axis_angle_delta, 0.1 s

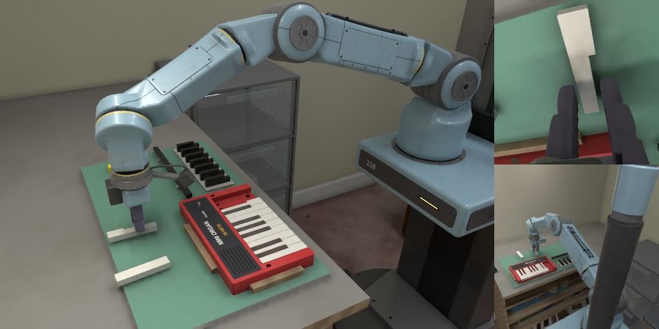R 753 -14 41, 0 0 -100, -3 -100 0, 18. Base. Camera 855 626 514, -39 -78 -49, -90 44 0

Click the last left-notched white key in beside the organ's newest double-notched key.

position: 0.0 -0.1 -0.6
base: 0.0 0.0 0.0
